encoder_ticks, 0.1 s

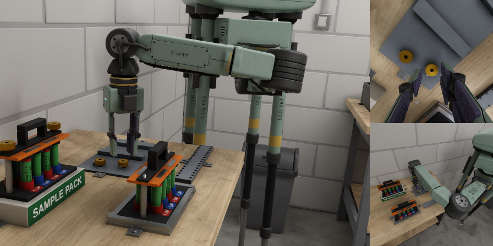R joints 3 100 83 101 79 96 55, 517 -404 857, 0 1 -100, -34 94 1, 32. Torso joints 580. Base. Camera 1445 -400 1165, -96 15 -25, 14 99 6
2079,3181,2987,3202,2944,3137,2673,32,580,0,0,2048

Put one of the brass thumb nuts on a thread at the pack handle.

2077,3176,2993,3206,2950,3132,2673,32,580,0,0,2048
